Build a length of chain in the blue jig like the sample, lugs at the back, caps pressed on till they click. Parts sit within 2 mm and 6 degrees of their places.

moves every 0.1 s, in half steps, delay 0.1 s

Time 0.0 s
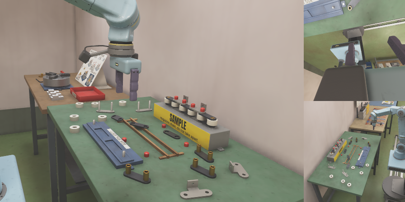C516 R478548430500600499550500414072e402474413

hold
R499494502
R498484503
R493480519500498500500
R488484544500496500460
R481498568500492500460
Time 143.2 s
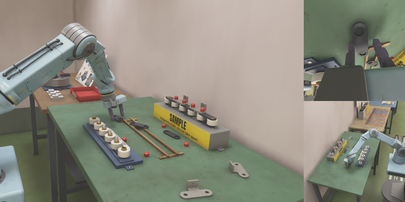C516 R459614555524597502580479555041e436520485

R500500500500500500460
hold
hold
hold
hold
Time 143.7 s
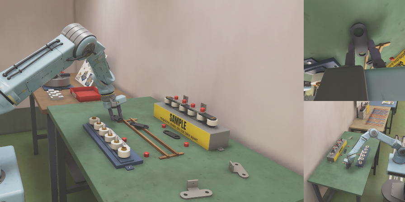C516 R459614555524597502580479555030e436520485

hold
hold
hold
R500490500
R499478495
R490462478500502504500
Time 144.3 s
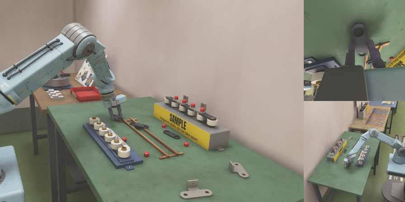C516 R459613555524597502580479555029e436520485

R481452461499504509500
R474450441497504512500e504450442
R465452426498504515500e504446430
R462454415499506518500
R459458416499506518500
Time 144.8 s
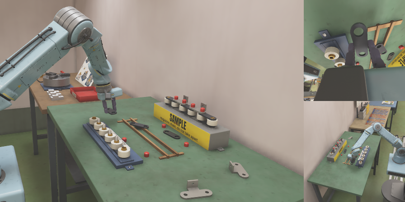C516 R452600540514599501584487553029e436508472

R462466419498506515500
R465474426498504515500
R470486436499504513500
R478500450499502509500
R487510471
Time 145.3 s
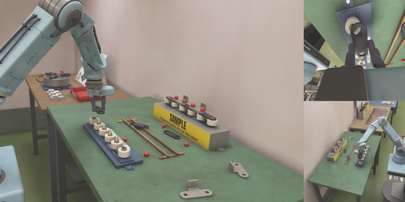C516 R443594520501600500587499549029e433496454

R494514490499500502500
R499510497
hold
R500500500
hold
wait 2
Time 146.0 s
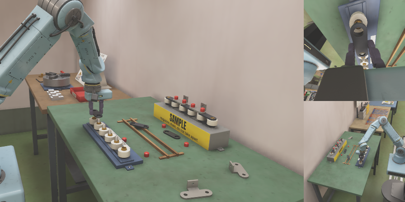C516 R441596518500600500587500549029e434496453

hold
R500502500
R500506500
R502508501
R502510501497500501500
R500510500
R500510500
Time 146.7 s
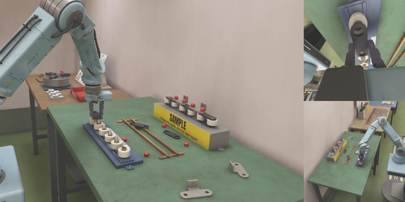C516 R442598518499600498587501549029e434497454

R500508500
R500510500
R500510500
R500510500
R500510500
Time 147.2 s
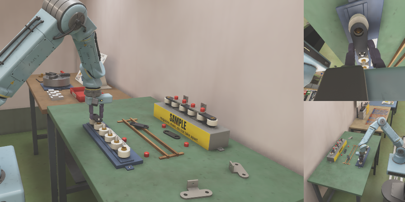C516 R442601518500600498587501549029e435498455

R500510500
R500510500
R500508500
R500506500
hold
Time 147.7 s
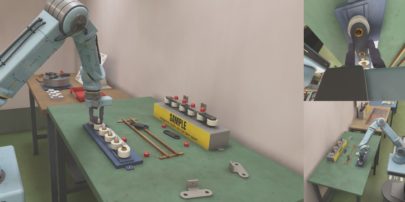C516 R442603518500600498587501549029e436499456

hold
R500500500
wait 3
R500500500500500500514
R500500500500500500509
hold
hold
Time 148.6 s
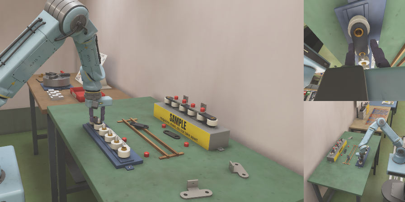C516 R442603518500600498587501549039e436499456

hold
R497500498
R495496497
R498486499
R511476502500498500500
R533474508502490501500
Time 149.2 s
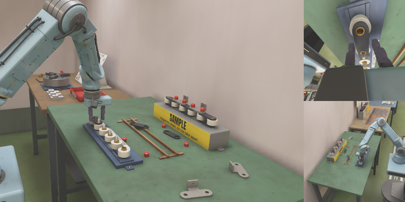C516 R441602517500600498587501549039e435498456

R556478515502482501506
R582490523500472500500
R596500526501466498500
R603508526503464499496
R605512527503462499500
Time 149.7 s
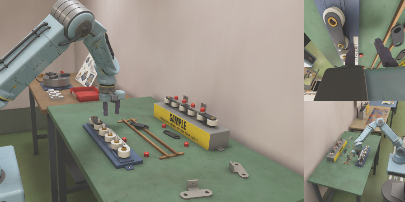C516 R458598522500600499576501565045e442504454

R598516527501464498500
R588520524501468498500
R570524518501474498500
R550528513500482500500
R527526509500490500500e519534507
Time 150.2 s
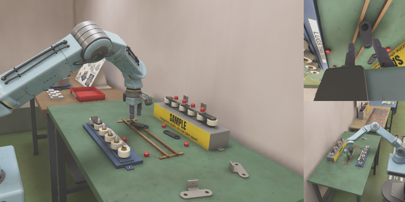C516 R483603528500600500552500585041e453519459

R510520503
hold
hold
hold
hold
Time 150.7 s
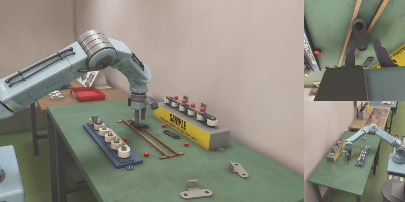C516 R487607529500600500548500588041e456524460

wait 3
R499512502
R499524502500498500500
R499528502
R500520500
R500512500
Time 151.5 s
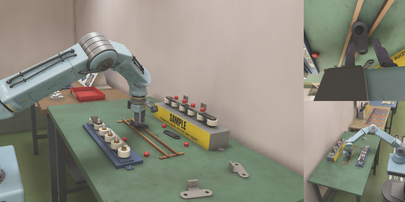C516 R486611530500600500547500588041e457526461

hold
hold
R500500500500500500460
hold
hold
hold
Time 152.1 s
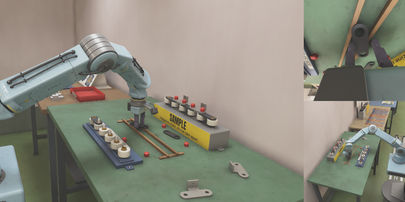C516 R486612530500600500547500588034e457527461

hold
hold
hold
hold
R499488497
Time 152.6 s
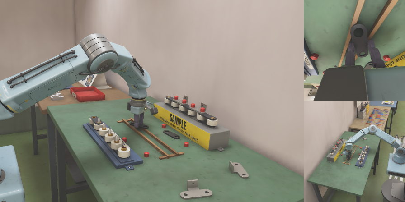C516 R486612530500600500547500588029e457527461

R495476492500502500500
R480462474500512500500
R465452454500522500500
R451452434500528500500
R441458423500532500500
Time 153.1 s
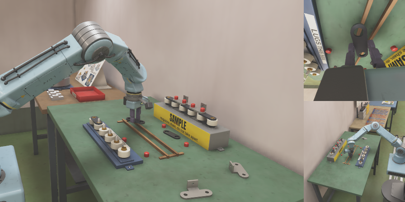C516 R481603522500600500557500582029e454518456

R437464417500536500500e456426432
R436466416499536502500e452430435
R439472418499534502500e447436444
R441478423499532502500e443442450
R447490432500526500500e451454462
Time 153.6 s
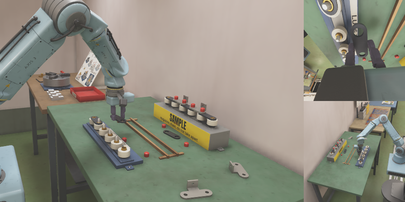C516 R464594500500600501581499559029e441498438

R461502447500520500500e465470473
R475510467499512502500
R488514486
R498512496
hold
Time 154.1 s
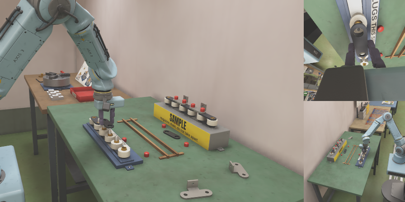C516 R456596490500600500587500549029e433491432

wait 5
R502500501
R502504501
R503508499
R501510498502502501500
R500510500
